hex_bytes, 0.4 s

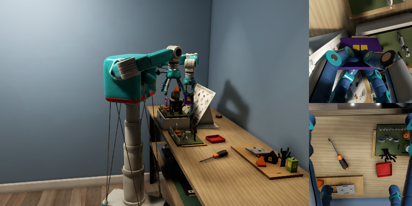R 104 294 1513, 0 100 1, 60 -1 80, 126, tips 0 -73 123, 72 0 123, 0 72 123, -72 0 123. L 240 391 1884, 0 100 1, -75 0 -66, 4, tips 0 7 123, 8 0 122, 0 -10 122, -10 0 123. Base. Camera 658, 0 23 97, 100 0 0

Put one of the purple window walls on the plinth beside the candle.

80080080080080080000080080080080080080080080080080080080091D9DED1F80F7FF5ECFFF800800800800800800800800800800800800800800800
